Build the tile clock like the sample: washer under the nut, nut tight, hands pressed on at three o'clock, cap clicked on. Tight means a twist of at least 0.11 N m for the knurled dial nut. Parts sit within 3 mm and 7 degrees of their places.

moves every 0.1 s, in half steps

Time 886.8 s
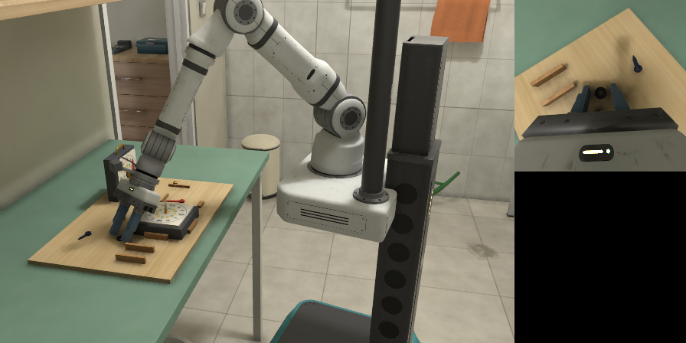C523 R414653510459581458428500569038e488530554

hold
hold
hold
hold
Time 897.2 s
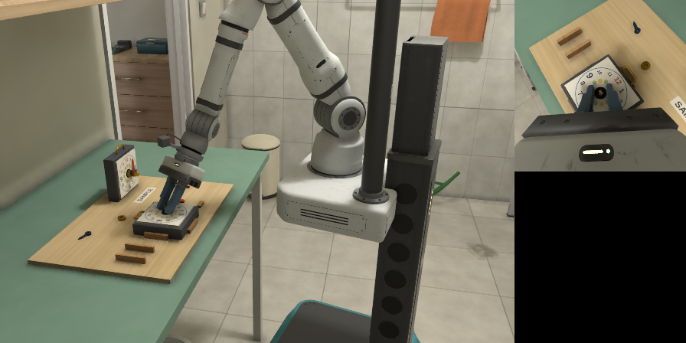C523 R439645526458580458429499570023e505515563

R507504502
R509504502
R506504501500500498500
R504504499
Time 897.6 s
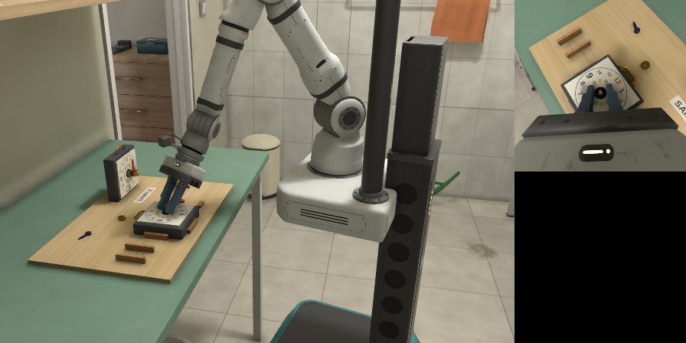C523 R440645526457580458429499570023e505515564

R501502498500500500500
R500500498
R498496499
hold
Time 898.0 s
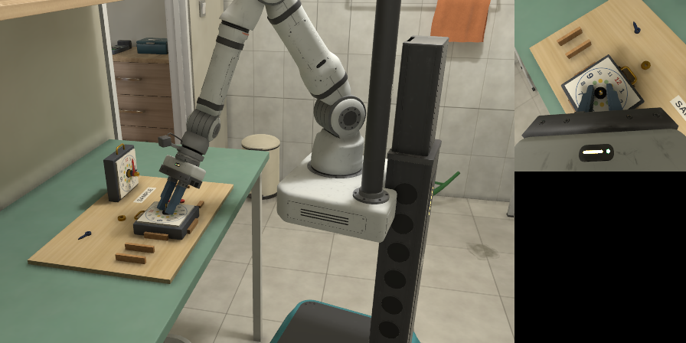C523 R440645525457580458429499570023e505515563

R498498500
R500502500
R500504500
R500504500
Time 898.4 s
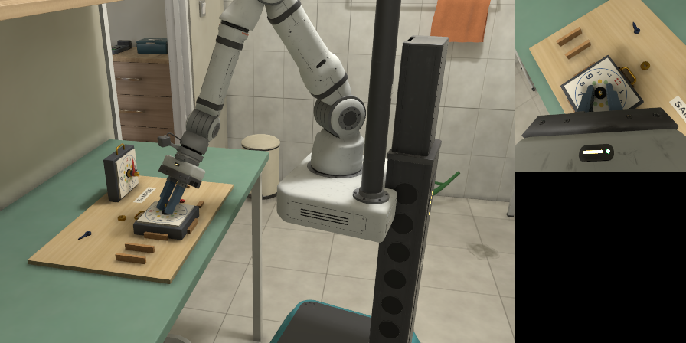C523 R439645526457580458429499570023e505515563

hold
R500504500
R498504499
R494502499
hold
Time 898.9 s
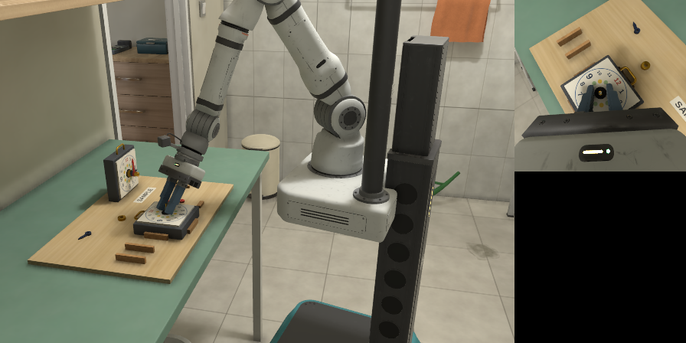C523 R439645526458580458429500570023e504515563

R496502499500502500500
R498502500
R498502500500500500500
hold
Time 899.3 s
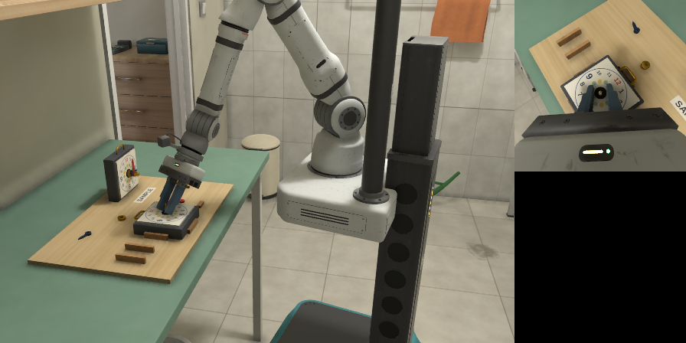C523 R439645526458580458429500571023e504515563

R498502500500500498500
R498500500
R500496500
hold
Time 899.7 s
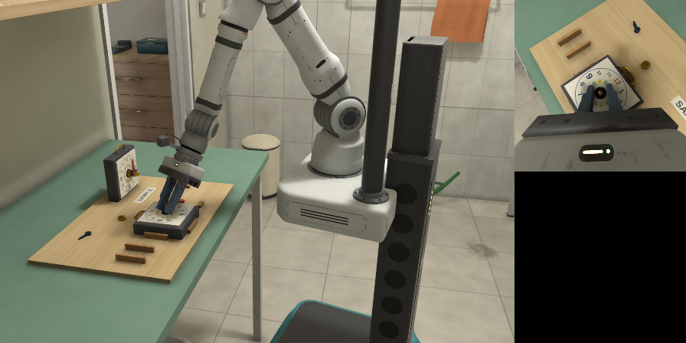C523 R439645526458580458429501571023e505515564

R501498498
R501502498
hold
R500504500
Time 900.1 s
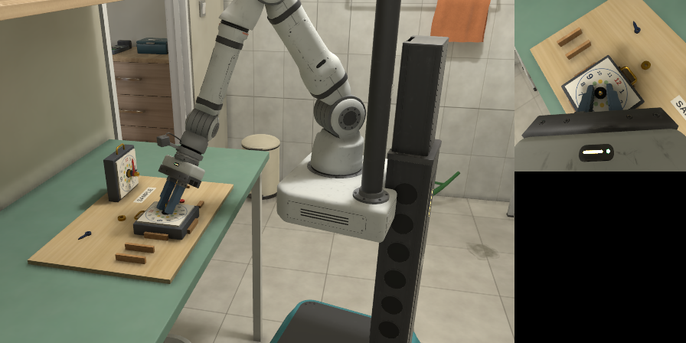C523 R439645525458580458429500571023e505515563

hold
R500504498
R499504496
R500502500
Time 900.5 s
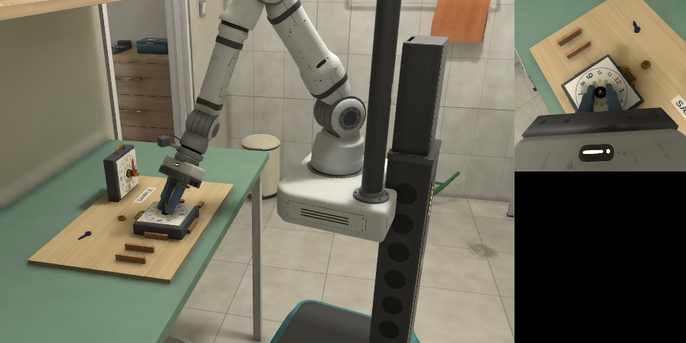C523 R440645526458580458429500571021e504515563

hold
R500502502
hold
hold
